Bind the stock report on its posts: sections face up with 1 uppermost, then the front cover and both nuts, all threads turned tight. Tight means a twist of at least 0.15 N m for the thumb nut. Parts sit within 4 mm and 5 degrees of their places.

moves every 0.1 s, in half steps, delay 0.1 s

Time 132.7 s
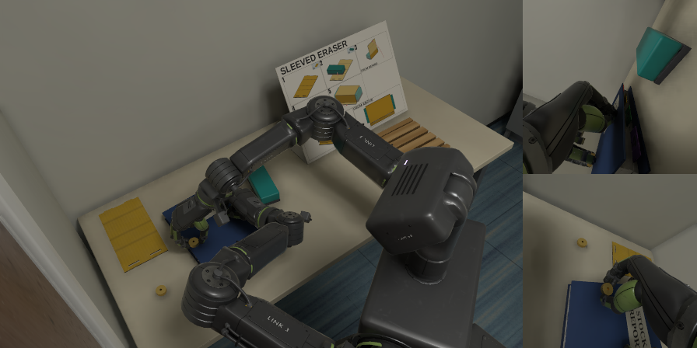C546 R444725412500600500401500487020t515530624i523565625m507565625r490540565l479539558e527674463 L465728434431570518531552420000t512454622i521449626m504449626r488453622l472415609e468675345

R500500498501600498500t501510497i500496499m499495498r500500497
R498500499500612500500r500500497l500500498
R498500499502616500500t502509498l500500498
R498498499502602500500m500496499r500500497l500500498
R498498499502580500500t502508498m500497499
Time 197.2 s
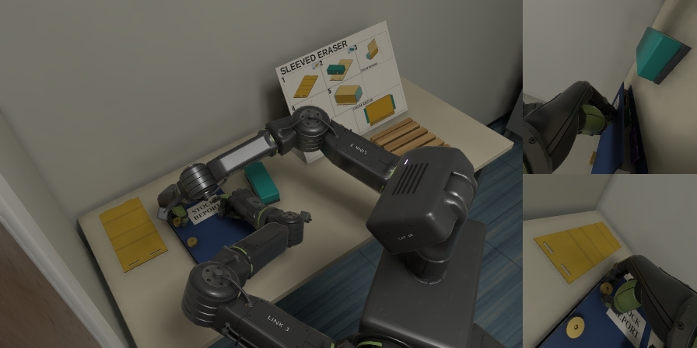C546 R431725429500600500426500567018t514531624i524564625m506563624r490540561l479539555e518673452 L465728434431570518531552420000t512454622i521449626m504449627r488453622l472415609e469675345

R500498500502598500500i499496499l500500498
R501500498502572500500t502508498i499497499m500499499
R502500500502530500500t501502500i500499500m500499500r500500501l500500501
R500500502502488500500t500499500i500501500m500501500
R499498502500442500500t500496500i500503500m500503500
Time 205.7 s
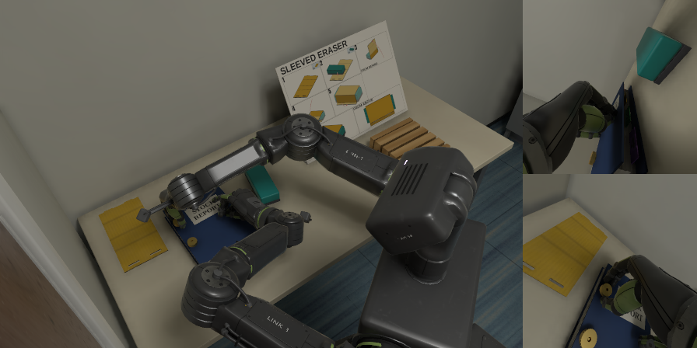C546 R431725429501600500427500569027t513526624i524568625m506567624r490540560l478540554e516672449 L465728434431570518531552420000t512454622i521449626m504449627r488453622l472415609e469675345

R500498498499396502500t502501500i500497501m500497501
R500496498499402502500i500496500m500497500
R500498498499428502500t501506499i500499499l501500500
R500498498499464502500t500503500i500499500m500499500l501500500
R500498498500510500500i500498500m500499500
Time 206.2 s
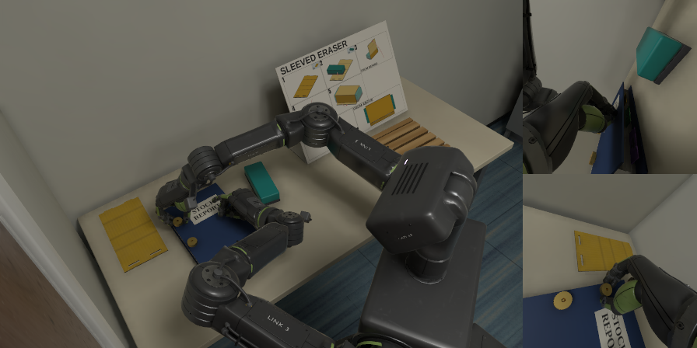C546 R431725429500600500400500503021t515528624i524565625m506564625r490540566l479539559e524678461 L465728434431570518531552420000t512454622i521449626m504449627r488453622l472415609e469675345

R500498500500550498500t500505499i499495499m500497499r500500498l500500499
R501500498500582498500t501510497i499494498m500495498r500500497l500500497
R501500498500602500500t502507498i499496499m500497499l501500497
R500500500502610500500r500500497
R500500500502614500500t503507498i499495499r500500497l501501498
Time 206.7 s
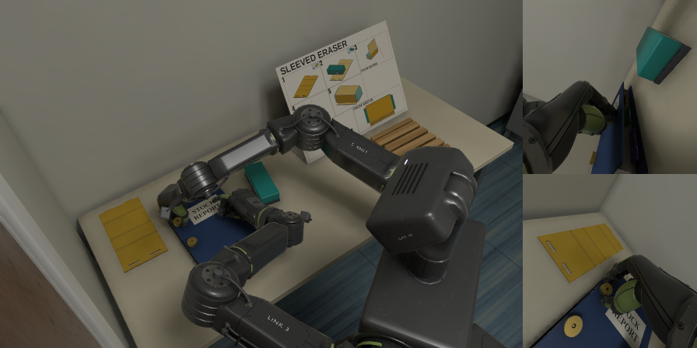C546 R431725429500600499429501571018t514529624i524563625m506562624r490540563l479539557e516672449 L465728434431570518531552420000t512454622i521449626m504449627r488453622l472415609e469675345

R501498498502602500500t503510498l500500498
R501500498501580498500r500500497l500500498
R502500500501548498500t503511498i499495499m500496499l500500498
R502500500502520500500i499494499r500501497l500501498
Rt503508498i499495499m500497499l500501498
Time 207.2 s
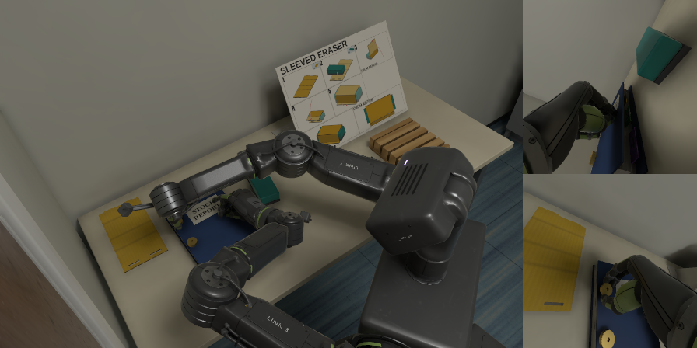C546 R431725429500600500483500598018t514529624i524563626m507562625r491540559l479540553e507674432 L465728434431570518531552420000t512454622i521449626m504449627r488453622l472415609e469675345

Rt502504499i500497499m500499500
Rt502503499r499501500l500501500
R500500500500492500500t501502500i500499500
R500500500500480500500t499500500i500501500m500501500r500500501l500500501
R500498502500450500500t500498500i499503500m500503500r501499500
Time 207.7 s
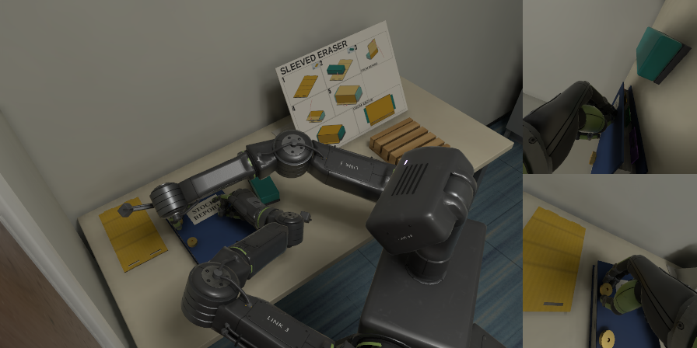C546 R431725429500600501479499598019t514528624i524563626m507562625r490542558l478541553e507674432 L465728434431570518531552420000t512454622i521449626m504449627r488453622l472415609e469675345

R499498502498414500500t500496500i499505500m500505500
R500498500498396500500t500495500i500507500m500507500r500500502l500500502
R500496500498392500500t501504500i500498500m500499500r499499508l500498507
R500496498498396500500t501506499i500496499l501499506
R500498498498400500500t501511498i500493499m500494499r500500503l501499502
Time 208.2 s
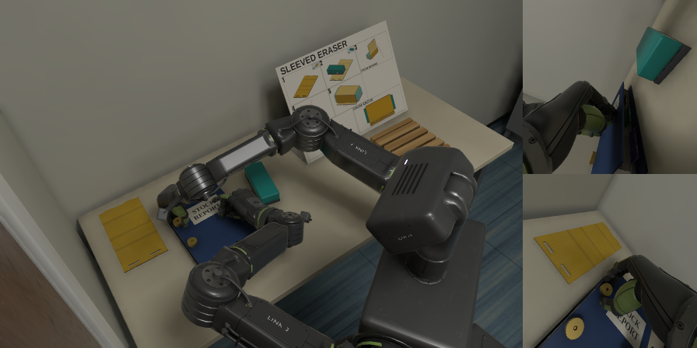C546 R431725429501600500409501541022t515528624i523565625m507565625r490540564l478539559e520674455 L465728434431570518531552420000t512454622i521449626m504449627r488453622l472415609e469675345

R500498500499420502500t501500500i500498500m500498500r500500502l500500501
R498496500499452502500t500503500r500501500
R498498500500492502500t500507499i499496499m500498499r500501499l500500499
R500498500500534500500t500512497i499495498m500497498r500500497l501500497
R502500500500570498500t499511497r500500497
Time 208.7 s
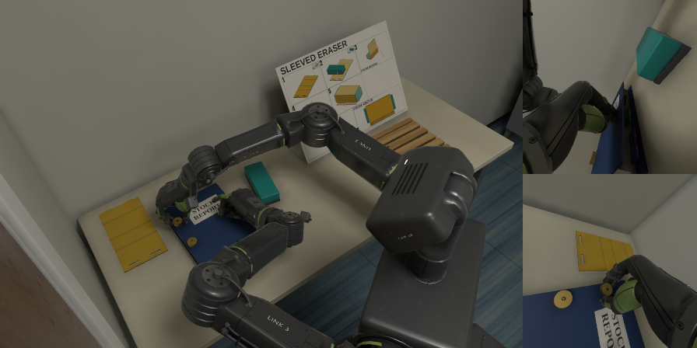C546 R431725429500600500401500514018t516529624i523563625m507563624r490541564l479539558e523676459 L465728434431570518531552420000t512454622i521449626m504449627r488453622l472415609e469675345

R500500500500596498500t500511497i499494499m499496499r500500497l501501497
R500500500502608500500r500500497
R500500500502614500500r500500497l500501498
R500500500502608500500m500497499r500500497l500500498
R502500500502590500500t502509498i500496499m500498500l500500498
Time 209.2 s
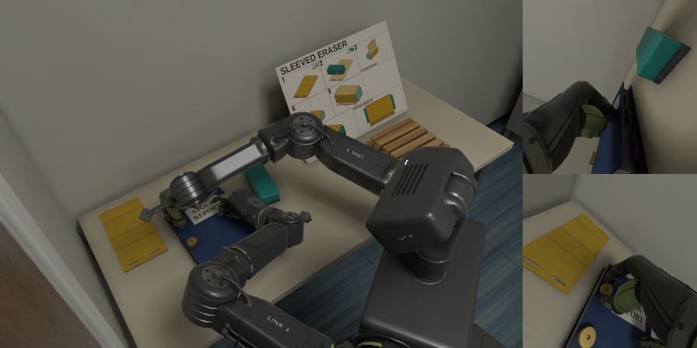C546 R431725429500600500456500590017t514530624i523562626m506562624r490540559l479540554e511673440 L465728434431570518531552420000t512454622i521449626m504449627r488453622l472415609e469675345

R502500501502556500500t501505499i500498499m500499500r500500499l500500499
R502500501502516500500t500501500i499500500m500499500r500500501l500500501
R500500502500472500500t500498500i499502500m500502500
R500500502498428500500t500496500i500504500m500504500
R500498502498400500500t500496500i500505500m500505500
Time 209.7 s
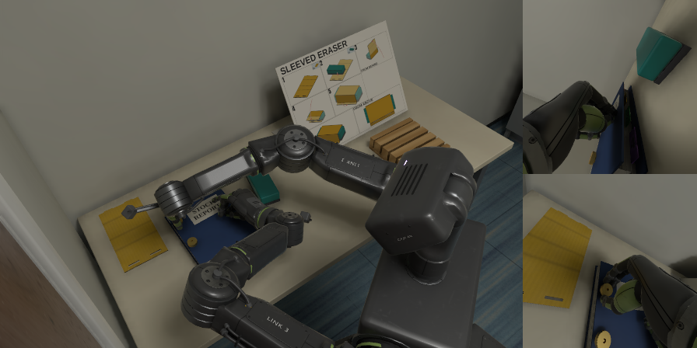C546 R431726429500600500455500590022t514527624i523564625m506564625r490540560l478540554e511673440 L465728434431570518531552420000t512454622i521449626m504449627r488453622l472415609e469675345

R502496500500390500500
R500496498500392500500t501504500i500498500m500499500r500500506l500499505
R499498496498396500500t502509498i500495499m500496499r500500505l500499504
R499496496499408502500t501503500i500499500m501500500r500500505l500499504
R500496498499436502500t501505499i500498499m500499500r500500501
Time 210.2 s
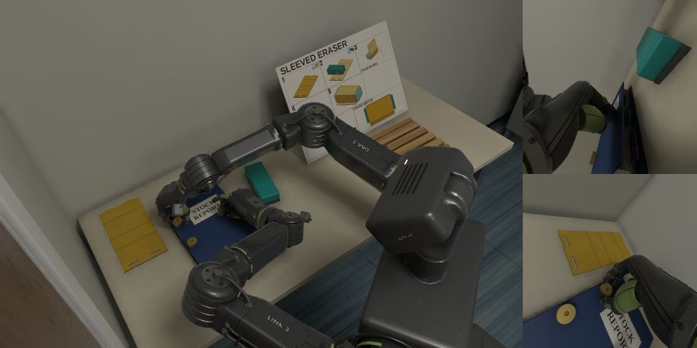C546 R431726429501600501403501523021t515529624i523565625m506564624r490540564l478539558e521674457 L465728434431570518531552420000t512454622i521449626m504449627r488453622l472415609e469675345

R498496500499472502500t500509498i500497499m500498499r500501498l501501498
R500498498499518502500t501511497i500495499m500496499r500500497l501501497
R500498498500556500500t500507499i500498500m500498500
R500498498500586500500t501507498i499497499m500499500r499500497l501500498
R500498498500604500500t502509498i499496499l500500498
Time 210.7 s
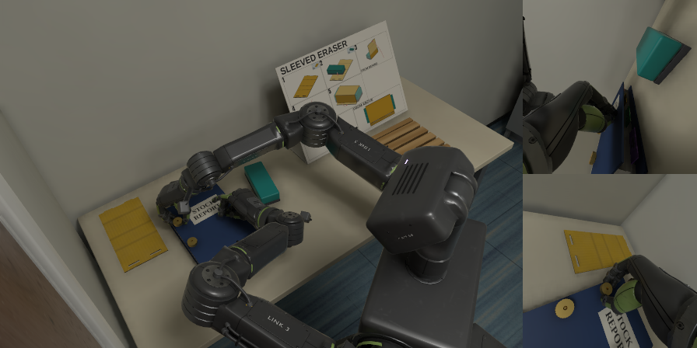C546 R431725429501600500408501540019t514530624i524564625m506563624r490540562l479540556e521674456 L465728434431570518531552420000t512454622i521449626m504449627r488453622l472415609e469675345

R500500498502612500500m500498499r500500497l500500498
R500498500502612500500t503511497i499495499m500497499r500501497l500500498
R500498500502598500500l500501498
R500498500502576500500t502508498i500496499r500500498
R500498500502536500500t501503500i500499500m500499500r500499501l500500501
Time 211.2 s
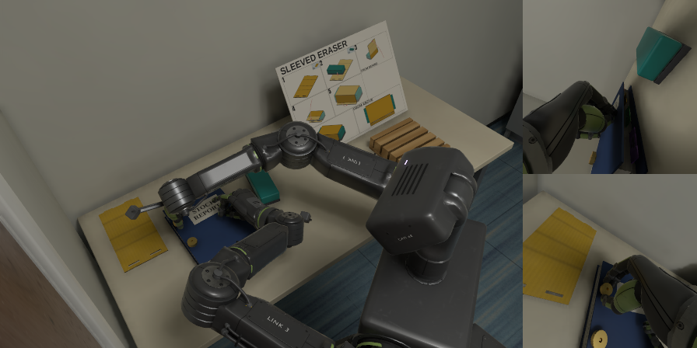C546 R431725429500600499475501597018t514530624i523563625m506562624r490541558l478541553e508674434 L465728434431570518531552420000t512454622i521449626m504449627r488453622l472415609e469675345

R500498502502492500500t500499500i500501500m500502500
R500498502500446500500t500497500i500504500m500504500
R500498502500410500500t500497500i500505500m500505500
R500498502500394502500i500503500m500503500
R500498500499392502500t501504500i500497500m500498501r500500507l501499506
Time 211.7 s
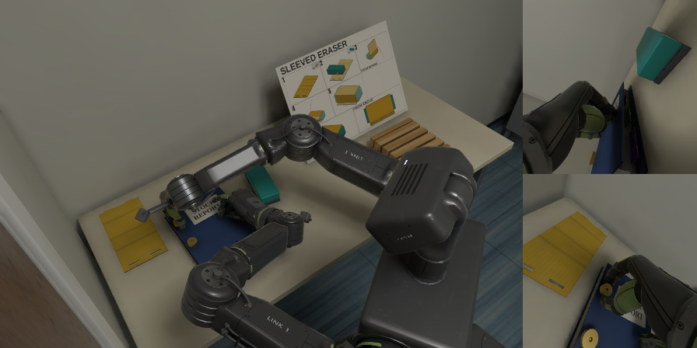C546 R431725429501600501429500570026t514526624i524568625m506567624r490540560l478540554e516672448 L465728434431570518531552420000t512454622i521449626m504449627r488453622l472415609e469675345

R500498498498396500500t502506499i500498500m500499500r500500506l501499505
R499496496498402500500t502509498i500497499m500498499r500501502l501500502
R500496498499426502500t502512497i499496499m500497499r500500497l501500497
R498496500499458502500r500500497l501500497
R498496500499500502500r500500497l500500497
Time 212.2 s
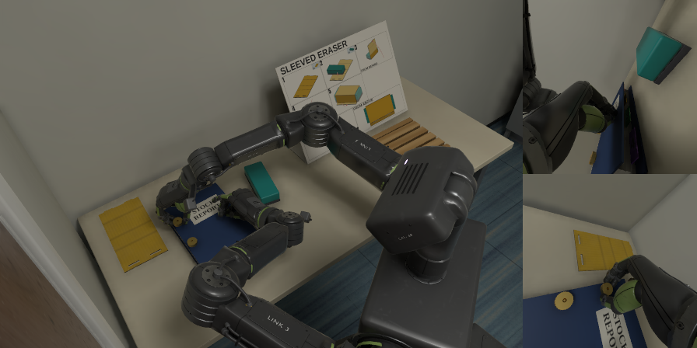C546 R431726429500600501400500503019t516530624i523564625m506564624r490540562l479539556e524677460 L465728434431570518531552420000t512454622i521449626m504449627r488453622l472415609e469675345

R498498500500542500500t499510497r500500497l500500498
R500498498500576498500l500500498e475466463
R500498500500600500500i500496499m500497499r500501497l500501498
R498498500502612500500t502510498l500501498
R498498500502616500500l500501498
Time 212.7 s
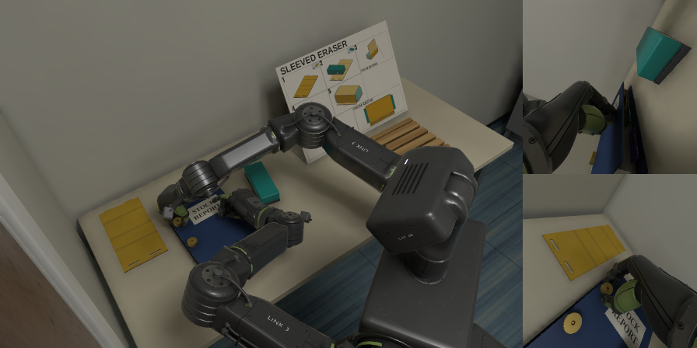C546 R431726429500600499426501567018t514531624i524564625m506563624r491541558l479540553e516671449 L465728434431570518531552420000t512454622i521449626m504449627r488453622l472415609e469675345

R500498500502606500500r499501498
R500498502502586500500m500498499
R500498502502550500500t501505499i500499500m500499500r500500499
R500498502502510500500t500499500i500501500m500501500r501499501l500500501
R501498504502464500500t500497500i500502500m500502500
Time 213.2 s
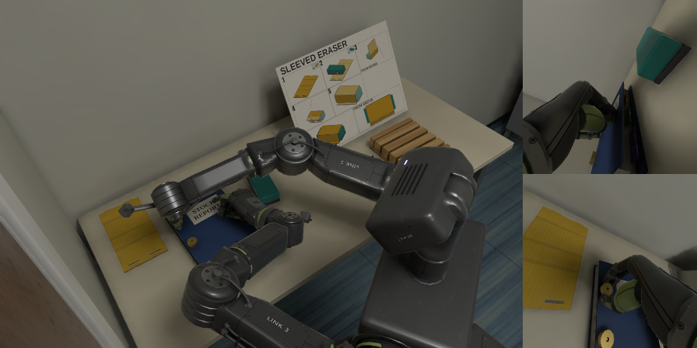C546 R431725428500600500477500597019t514530624i524564625m506564624r490541557l478540552e508673433 L465728434431570518531552420000t512454622i521449626m504449627r488453622l472415609e469675345

R501498504500422500500t500496500i500504500m500504500r500500501
R502498501498398500500i500503500
R502498500498392500500t501501500i500501501m500501501r500500502l500499502
R500498498498394500500t501505499m500500501r499499508l501499507
R499498496498398500500t501509499i499498500m500498500r499499506l501499505
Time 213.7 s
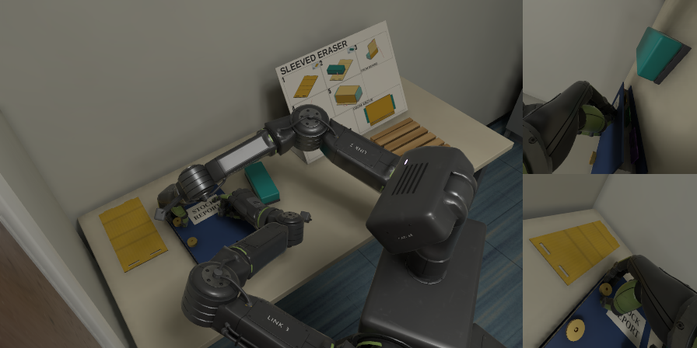C546 R431725429501600500411501545024t515527624i524567626m506567625r491540561l478539555e520672454 L465728434431570518531552420000t512454622i521449626m504449627r488453622l472415609e468675345

R500498498499414502500t500502500i500499500m500499500r500500505l500500504
R498496500499444502500t500505499i500497499m500498499r500500501l500500501
R498498500499482502500t500509498i500496499m500497499r500501498l500501498
R500500498500526502500t501511497i499495499m500496499r500500497
R500500498500564500500t501511497r500500497l501501497
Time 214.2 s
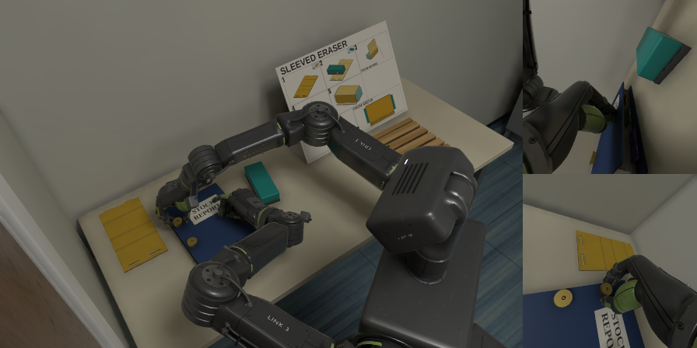C546 R431725429500600500401500512019t515530624i524564625m506563624r490541563l478540557e524675460 L465728434431570518531552420000t512454622i521449626m504449627r488453622l472415609e469675345

R500500498500590498500t501511497i499495499m500497499r500500497l501501498
R500500500501606498500l501501498
R498500500502614500500r500500497l500500498
R498500500502612500500r500501497l500500498
R500500500502596500500t503511497l500500498
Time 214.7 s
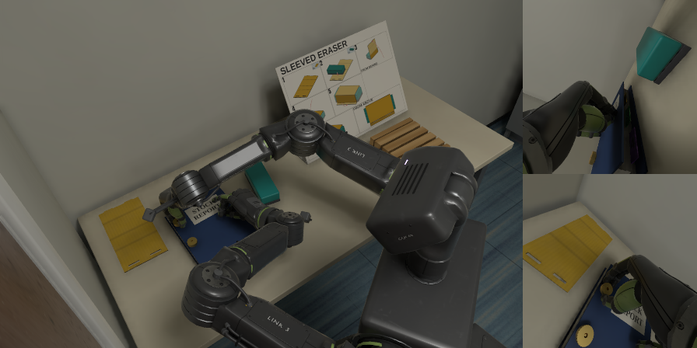C546 R431725429500600499451501587018t513530624i524563625m506563624r490541559l479541554e512672441 L465728434431570518531552420000t512454622i521449626m504449627r488453622l472415609e469675345

R502498500504572499500
R502498501502538500500r500501498l500501498
Rt504510497
Rt503508498i499497499m500499500
Rt503509498r499501499
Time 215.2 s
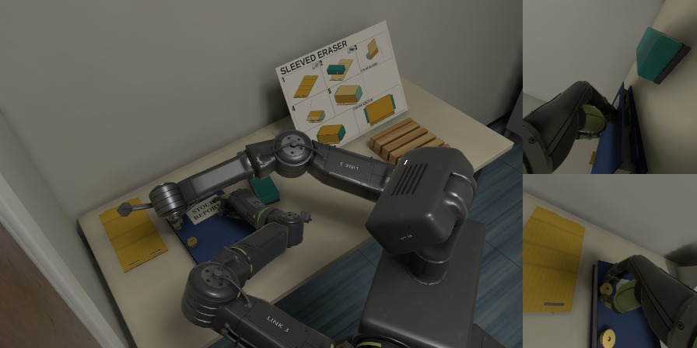C546 R431725429500600500482500598018t515530624i524564625m506563624r490542556l478542551e507673431 L465728434431570518531552420000t512454622i521449626m504449627r488453622l472415609e469675345

R500500502500498500500t502506499i500498500r500501500
R500500502500490500500t500502500i500499500r500500501
R499498502500472500500t500499500i500501500m500501500r500499500
R499500502500434500500t500497500i500504500m500504500
R500500502500404500500t500497500i500505500m500505500
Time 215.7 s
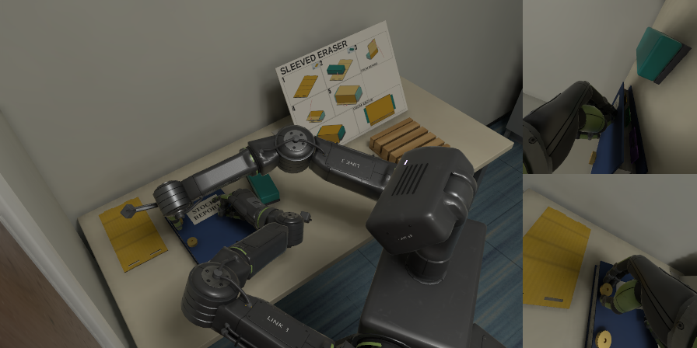C546 R430725429501600500458500591022t515527625i524565625m506564624r490542556l478542551e510672439 L465728434431570518531552420000t512454622i521449626m504449627r488453622l472415609e469675345

R502498501498392500500m500503500
R502498500498392500500t500503500i500499500m500501501r500499510l501497509
R500498498499398502500t501508498i500496499m500498500r500499509l501497508
R499498496499406502500t500504500i500497500m500498501r500499508l500498507
R500496498499432502500t500503499i499500500m499500500l500500502
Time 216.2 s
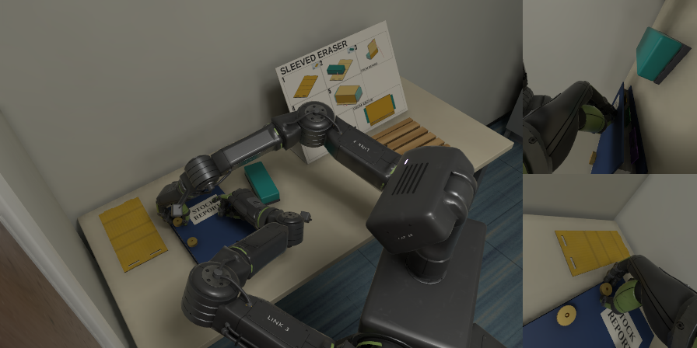C546 R431726429501600501403501526022t515529624i524566625m506566625r490540564l479539558e521673456 L465728434431570518531552420000t512454622i521449626m504449627r488453622l472415609e468675345

R498496500499464502500t500507499i500499500m500499500r500500499l500501499
R498498499500508500500t500510497i500497499m500498498r500500497l501500497
R500500498500550500500t500508498i500498499m500498499l501500497
R500500498500582500500t500508498r500500497l501501497
R500498498500602500500t502509498i499498500m500499500r500500497l501501498
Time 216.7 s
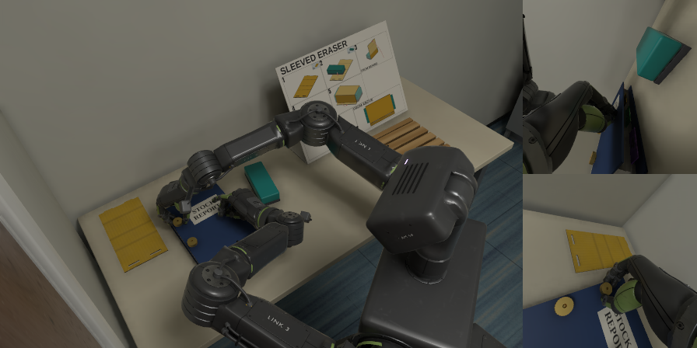C546 R431726429500600500404500527019t514531624i524565625m506564624r490540563l479539557e523675459 L465728434431570518531552420000t512454622i521449626m504449627r488453622l472415609e469675345

R498498499502612500500t504509498i499497500l500500498
R498498499502616500500t504510498i499496500m500498500r500500497l500500498
R498498499502602500500t504511497i500496499l500500498
R498500500502582500500t504510498i500497499
R500500500502544500500t502504499i500499500m500500499r500500501
